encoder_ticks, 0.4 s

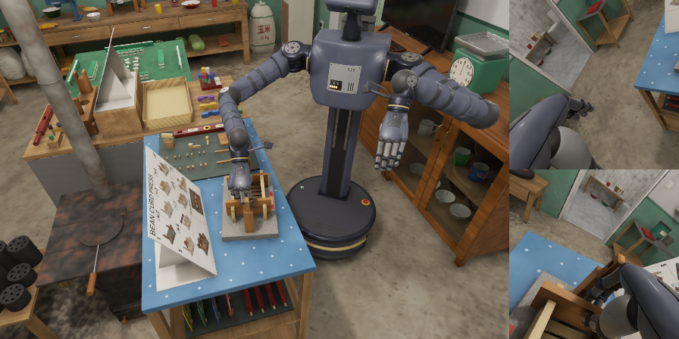R joints 65 41 -66 81 61 -51 19, 685 -192 116, 9 10 -99, 93 35 12, 8, tips 15 34 125, 25 55 126, 6 57 125, -10 43 56, -22 42 51. L joints 81 50 -58 118 63 -98 58, 520 200 297, 0 0 -100, -100 0 0, 96, tips 15 12 123, 21 -106 124, 4 -106 125, -13 -107 122, -28 -104 102. Torso joints 663. Base. Camera 1402 176 957, -68 -32 -65, -38 92 -5
2789,2512,1299,2969,2738,1472,2267,8,15,34,125,25,55,126,6,57,125,-10,43,56,-22,42,51,2971,2617,1391,3395,2764,933,2712,96,15,12,123,21,-106,124,4,-106,125,-13,-107,122,-28,-104,102,663,0,0,2048

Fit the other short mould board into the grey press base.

2739,2535,1311,3002,2679,1554,2304,0,18,48,121,23,47,123,6,53,124,-10,43,56,-21,41,52,2971,2618,1391,3395,2764,933,2712,96,15,12,123,21,-106,124,4,-106,125,-13,-107,122,-28,-104,102,663,0,0,2048
